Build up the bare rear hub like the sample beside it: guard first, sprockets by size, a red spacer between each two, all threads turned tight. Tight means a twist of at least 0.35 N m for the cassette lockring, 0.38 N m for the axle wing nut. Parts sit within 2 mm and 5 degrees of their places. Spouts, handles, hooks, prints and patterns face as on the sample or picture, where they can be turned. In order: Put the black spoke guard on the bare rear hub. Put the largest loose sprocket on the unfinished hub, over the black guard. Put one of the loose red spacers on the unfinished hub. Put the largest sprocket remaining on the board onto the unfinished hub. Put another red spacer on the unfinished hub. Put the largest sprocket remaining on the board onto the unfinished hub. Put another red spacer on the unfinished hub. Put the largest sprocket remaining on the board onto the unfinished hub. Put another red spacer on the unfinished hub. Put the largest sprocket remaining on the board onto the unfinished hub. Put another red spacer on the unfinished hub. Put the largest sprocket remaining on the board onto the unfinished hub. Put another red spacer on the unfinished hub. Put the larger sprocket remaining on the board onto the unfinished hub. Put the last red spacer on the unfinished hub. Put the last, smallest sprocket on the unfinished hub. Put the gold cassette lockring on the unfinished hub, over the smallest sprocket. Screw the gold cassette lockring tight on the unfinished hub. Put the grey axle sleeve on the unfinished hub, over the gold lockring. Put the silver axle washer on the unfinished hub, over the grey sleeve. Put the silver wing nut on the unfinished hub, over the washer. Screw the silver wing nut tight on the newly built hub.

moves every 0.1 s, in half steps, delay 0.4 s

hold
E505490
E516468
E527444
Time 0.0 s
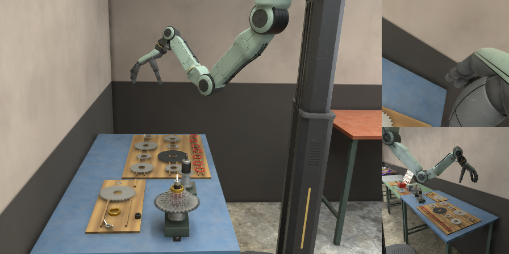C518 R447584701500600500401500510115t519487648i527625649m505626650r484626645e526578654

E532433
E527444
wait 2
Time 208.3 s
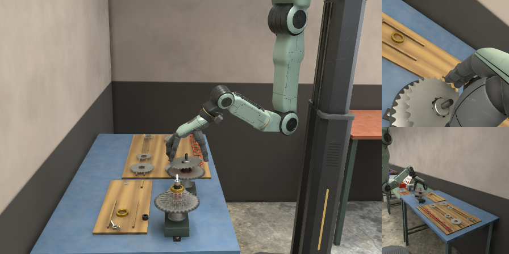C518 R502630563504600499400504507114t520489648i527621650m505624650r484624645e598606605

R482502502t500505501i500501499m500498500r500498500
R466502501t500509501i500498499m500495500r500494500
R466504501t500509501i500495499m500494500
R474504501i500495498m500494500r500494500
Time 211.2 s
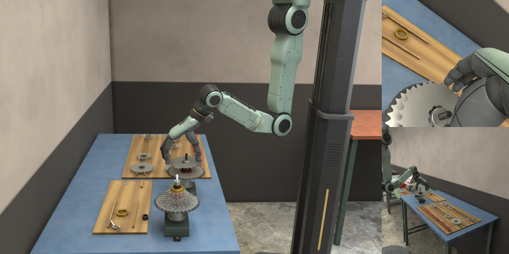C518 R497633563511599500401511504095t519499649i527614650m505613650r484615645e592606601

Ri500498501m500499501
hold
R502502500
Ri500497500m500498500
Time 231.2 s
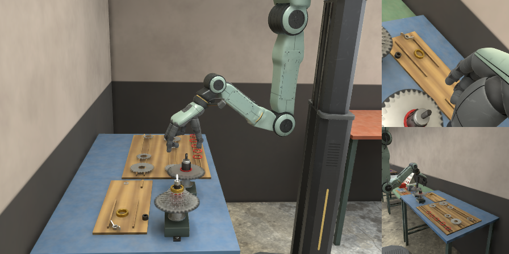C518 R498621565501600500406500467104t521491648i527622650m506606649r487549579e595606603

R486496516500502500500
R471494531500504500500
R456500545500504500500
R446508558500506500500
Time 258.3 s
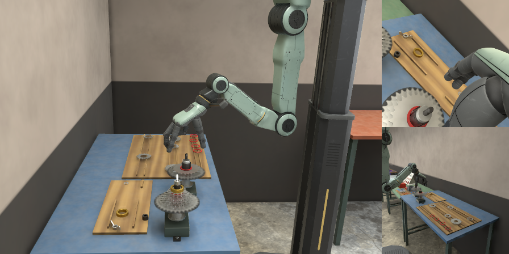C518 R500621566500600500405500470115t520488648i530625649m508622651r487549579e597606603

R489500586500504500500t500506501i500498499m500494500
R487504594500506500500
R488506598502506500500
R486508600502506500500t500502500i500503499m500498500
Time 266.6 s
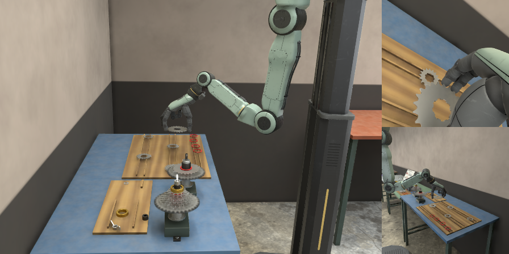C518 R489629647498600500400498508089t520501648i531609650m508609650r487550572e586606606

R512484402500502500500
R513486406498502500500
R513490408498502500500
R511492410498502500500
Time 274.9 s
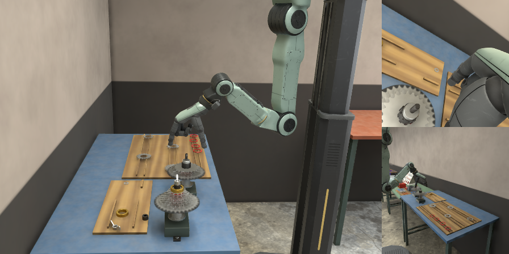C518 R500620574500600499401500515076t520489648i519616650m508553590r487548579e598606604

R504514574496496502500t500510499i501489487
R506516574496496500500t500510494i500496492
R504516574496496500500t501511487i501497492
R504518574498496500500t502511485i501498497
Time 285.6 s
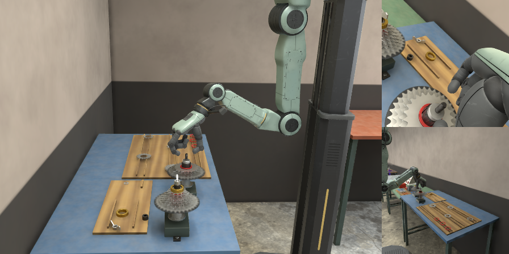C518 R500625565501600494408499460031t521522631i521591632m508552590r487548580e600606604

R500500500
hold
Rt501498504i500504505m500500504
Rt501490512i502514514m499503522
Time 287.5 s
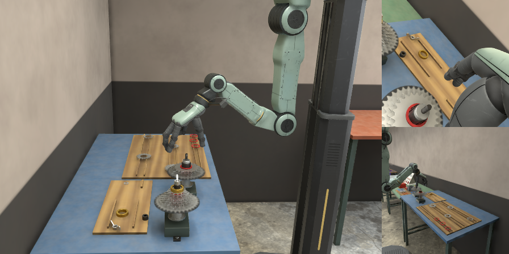C518 R499621567500600500408500460115t520487647i531625649m508626650r487548580e597606603

R475546593500516500500t500504500m500495500
R477556589500516500500i500502499m500497500
R478564585502516502500t500502500i500499500
R480572578502514502500
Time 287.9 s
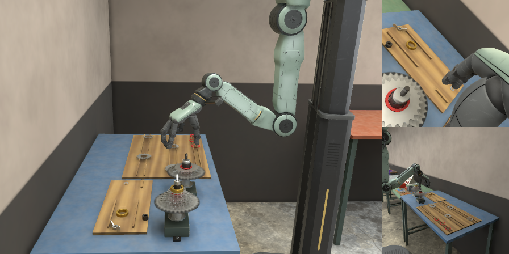C518 R495623581500600499406499466100t520497649i530615652m508618650r487548580e598606602

R483578572500514500500
R486580560502512502500
R488578543502510502500
R493568527
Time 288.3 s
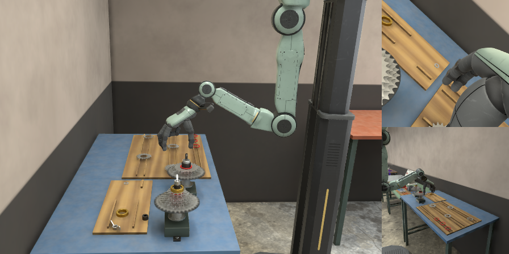C518 R490635601500600498403499477092t520501649i530613650m508612650r487548580e599606601

R497552512
R498528504
hold
hold
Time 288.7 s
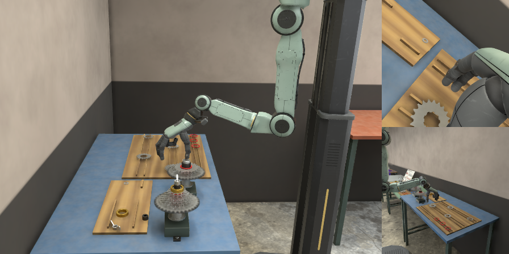C518 R487654616500600497401499486091t519501649i530611650m508612650r487548580e598606600

hold
R500512498
R500524498
R500524500500500498500
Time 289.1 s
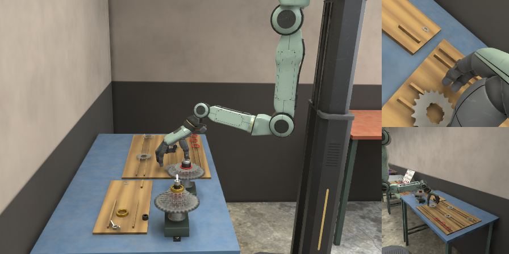C518 R486659617499600498401499487091t519501649i530611650m508612650r487548580e598606600

R500518500
R500512500
hold
hold
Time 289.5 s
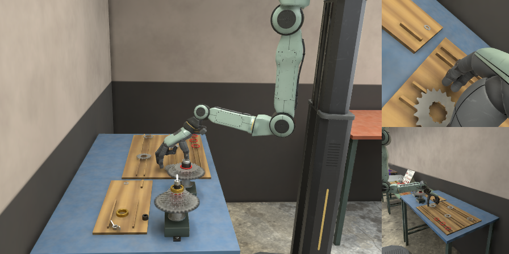C518 R486662616499600498401499487091t519501649i530611650m508612650r487548580e598606600

Rt500501500i501498500m500498501
Rt500505500i501495500m500494501
Rt500508500i500492500m500491500
Rt500510500i500490500m500488500
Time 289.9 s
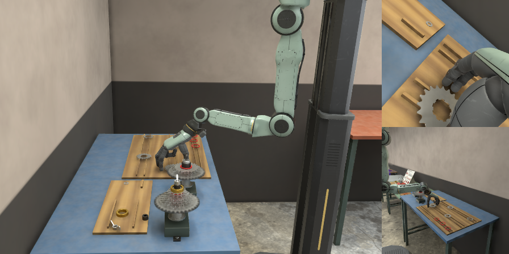C518 R486664616500600498401499486091t519501649i530611650m508611649r487548580e597606600

Rt500510500i500495500m500488500
Rt500499500i500501500m500495500
Rt500502500i499498500m500499500
Rt500505500i499496500m500498500r500500497
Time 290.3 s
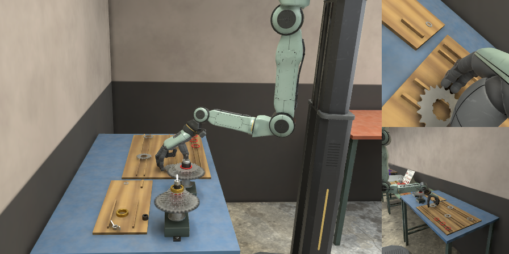C518 R486664616499600498401499486081t519506649i531605650m508607650r487548580e598606600

Ri500497500m500499500r500500496
Ri500497500m500498500
Rr500500496
R500500500
R500496500r500501497
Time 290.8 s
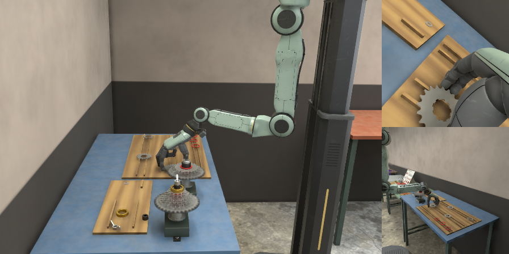C518 R486664616499600498401499486078t519506649i531603650m509604650r487548579e598606600

R500492500
R500488500
R500486500
R500488500
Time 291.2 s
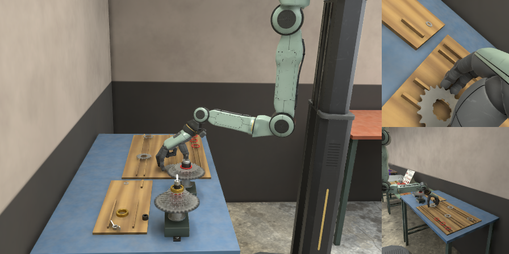C518 R486664616499600498401499486078t519507649i531603650m509604650r487548574e598606600

R500492500t501505500r500501499
hold
hold
hold
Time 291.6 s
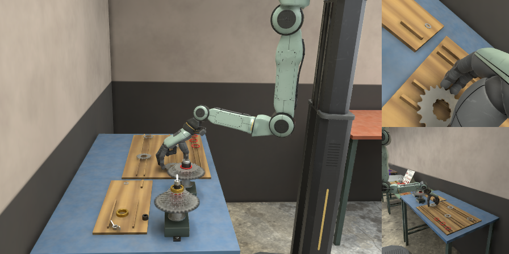C518 R486662616500600498401500487078t519507649i531603650m509604650r487549572e597606600

R500478498
R501454494
R506434481500496500500
R509422469500494500500
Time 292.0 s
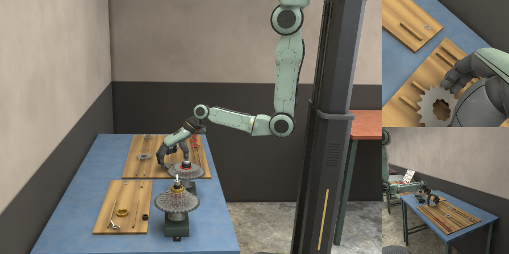C518 R486661616500600498401500487077t520507648i531603650m509604650r487550572e597606600

R511416453500492500500
R516416440500492500500
R519424430500492500500
R520432424500490500500
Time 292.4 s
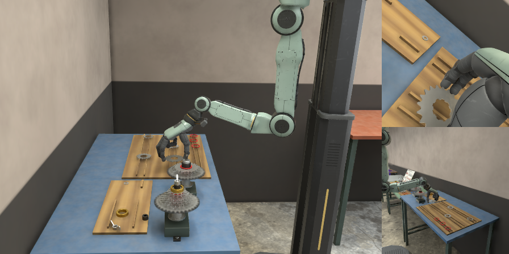C518 R487647612499600498401499484077t520507648i531603650m509604650r487550572e598606600

R522438417500490498500
R523444411498490498500
R525456407498490500500
R524466403500490500500
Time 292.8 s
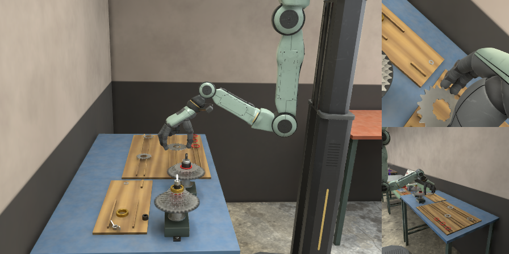C518 R490632600499600499402498479077t520507648i531603650m509604650r487550572e599606601

R524482405498492498500
R522498415498494498500
R514518440
R508532465
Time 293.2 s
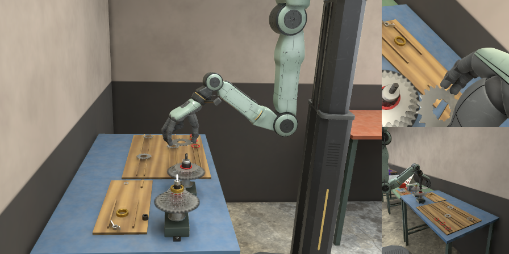C518 R496620580499600500404499472077t520507648i531603650m509604650r487550572e598606602

R505536485
R502534498
R500530500
R500528500
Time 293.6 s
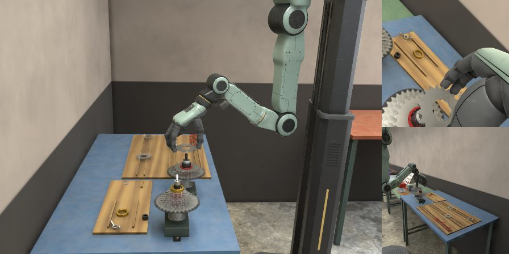C518 R500622564499600500405499469077t520507648i531603650m509604650r487550572e598606603

R500518500
hold
hold
hold
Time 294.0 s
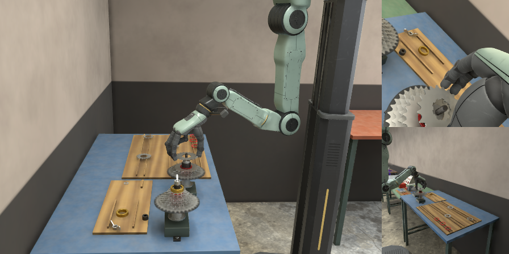C518 R500629563499600499405499469077t520507648i531603650m509604650r487550572e601606605

R500506502t499505500
R500512502500498502500
R500514500
R500514500
R500514500
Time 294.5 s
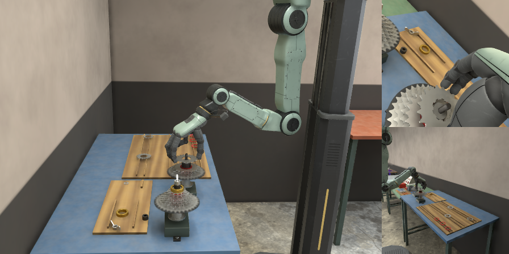C518 R500630563499600499405499469077t520507648i531603650m509604650r487550572e602606605

R500514500
R500514500
R500514502
hold
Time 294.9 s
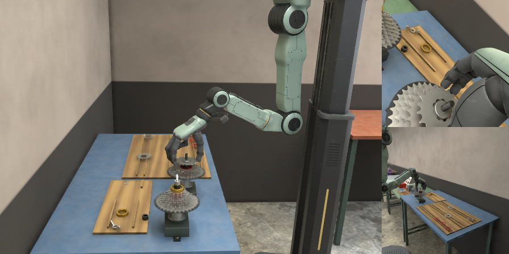C518 R500633563498600499405498468077t519507648i531603650m509604650r487550572e604606606

R500502500
hold
hold
Rt501504500i500498500
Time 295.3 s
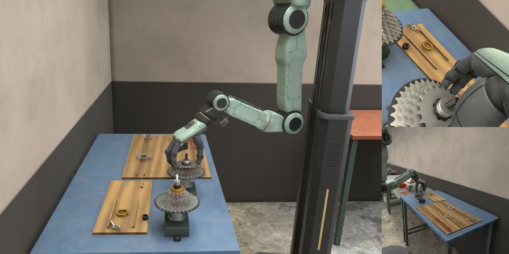C518 R500637563499600499405498468077t519507648i531603650m509604650r487550572e605606606

Rt500501500i500499500m500499500
Rt500499500i500501500m500501500
hold
Rt500499500i500501500m500501500
Rt500499500i500501500m500502500
Rt500497500i500505500m500504500r500499503
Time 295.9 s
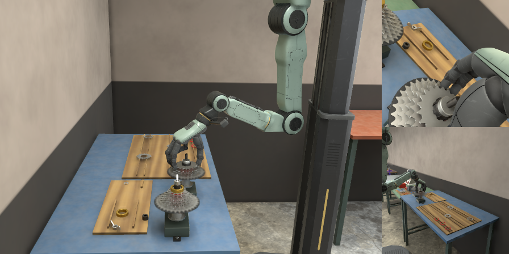C518 R500637563499600499405498468078t519506648i531603650m509604650r487550572e605606606

Rt500495500i500507500m500506500r500499505
Rr500499506
Rt501498500r500499505
R500498500
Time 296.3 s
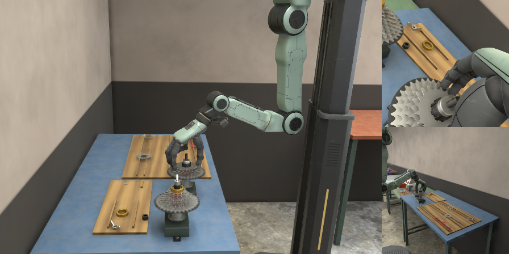C518 R500637563499600499405498468080t519505648i531604650m509605650r487550572e605606606

R500484500
R500468500
R500452500
R500442502502500498500
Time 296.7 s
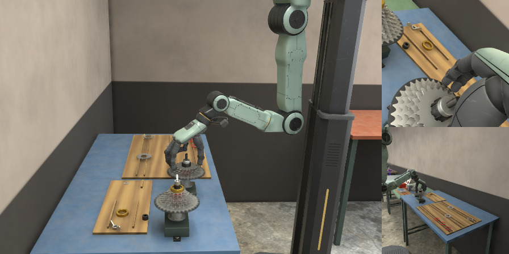C518 R500637563499600499405498468091t519501648i531611650m509611650r487549578e605606606

R501444512
R500454520502500498500
R499474514
hold
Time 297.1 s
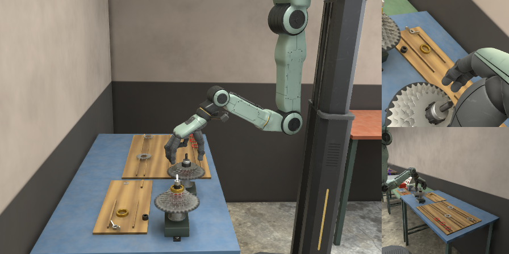C518 R500629563498600499405498468091t520501648i531611650m509611650r487548579e601606605

hold
hold
Ri499501500m499499500
Rt500497501i497504501m498484497
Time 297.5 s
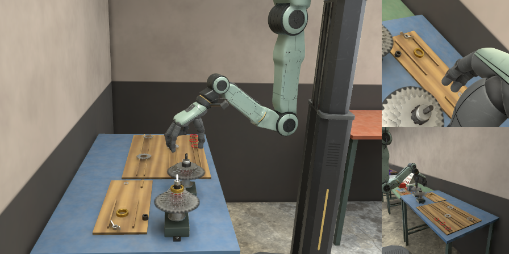C518 R500621566499600500405499468091t520501648i531611650m509611650r487548579e598606604

Rt500492500i493509500m498458479
Rt500488499i492511499m499449457
Rt500490499i492509498m501462446
Rt500494499
hold
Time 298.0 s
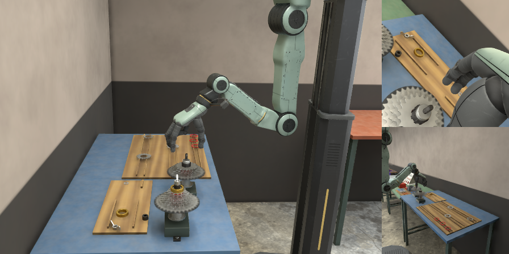C518 R500621566500600500405500468090t520499649i529615650m507601648r487548579e598606604

Rm500499495
hold
hold
hold
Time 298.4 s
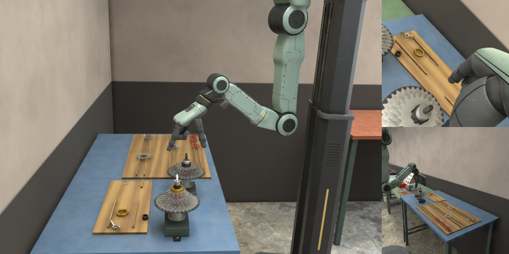C518 R500621566500600500405500468082t519488648i520624649m508553591r487548579e598606604

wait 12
R500500504t500503501i500499500
R502496522498502500500t500508501i500496501
R505492546t500511501i500493501
R507496570498502498500t500512500i499493500
R507502584498504498500t500510500i499494499
R507506588498506500500t500510500
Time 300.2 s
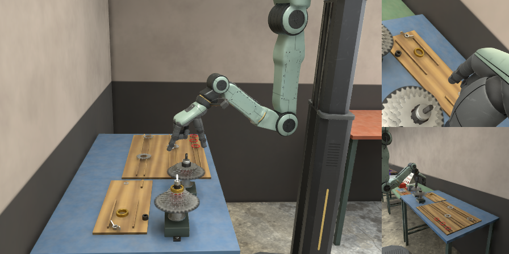C518 R500621567500600500405500468079t519489648i520621650m507553589r487548579e599606604

R509510586498506498500t500509499i500495499
R507510584496506498500t500510493i500493499
R507512584t501511486i500490495
R509516586498506498500t501510484i500490490
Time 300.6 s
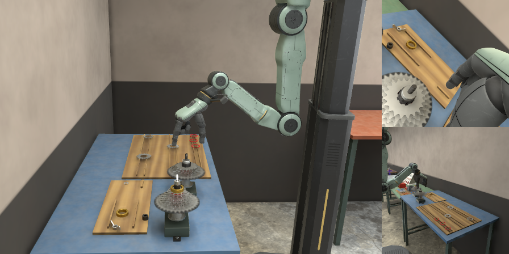C518 R502620581500600498405500470061t520502649i519611651m507553589r487548579e603606603

R509518588496508498500t501505490i502491486
R507520592496506498500t501502495i501496492
R508522594496506498500i502496492
R508524598498508498500
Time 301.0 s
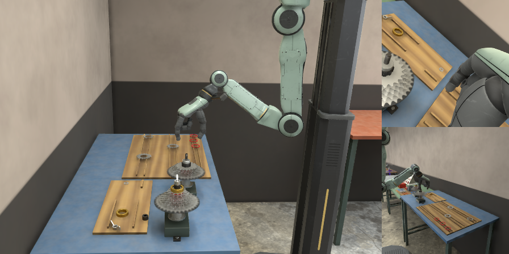C518 R503622599500600494404499474042t520516642i519602649m507553589r487548579e605606599

R508526600498508498500t500500499
R508528600496508496500i500500499
R508532598496508496500
R508534596496506498500
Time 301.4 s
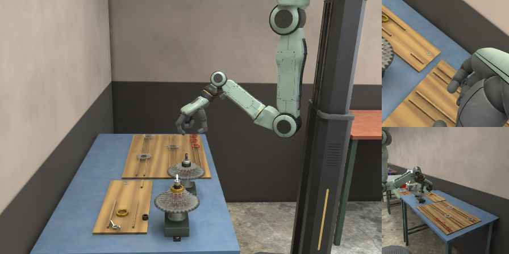C518 R505626620501599489402498479032t522521632i521592636m507553589r487548579e601606597

R508534596496506498500
R508536596496508498500
R508540594498508498500
R507544592498506498500
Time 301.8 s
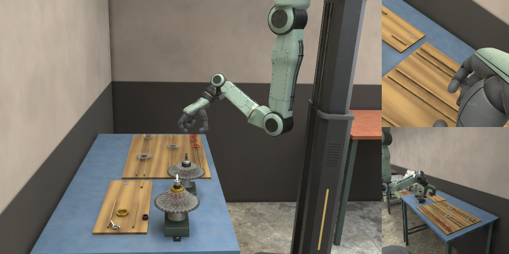C518 R507633642501599485401499485031t522521631i522591632m507553589r487548579e592606602

R507548590498506498500
R507552586498506498500
R506556574500506498500
R504556560500504498500
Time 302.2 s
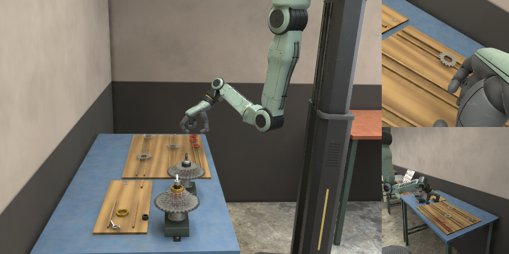C518 R509643665501598480400499490031t522521631i522591632m507553589r487548579e584605616

R504550538
R502540520
R499522508
hold
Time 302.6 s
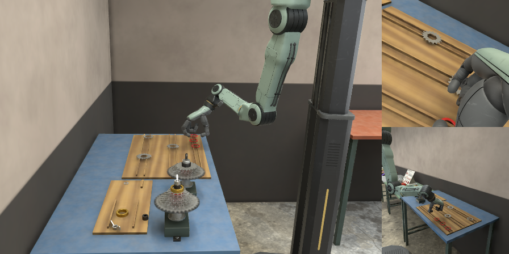C518 R511653682501597477400499494031t522521631i522591632m507553589r487548579e580603625

R500500498
hold
R500502500
R500512500
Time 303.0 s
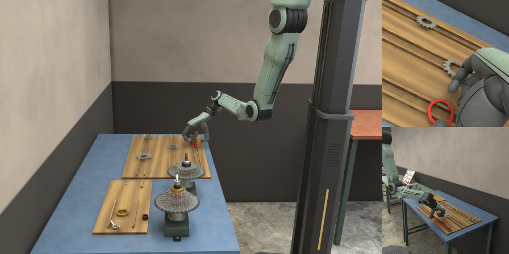C518 R511662688501597477400500495031t522521631i522591632m507553589r487548579e579601630

R500522500
R500524498
R500520498
R500512500
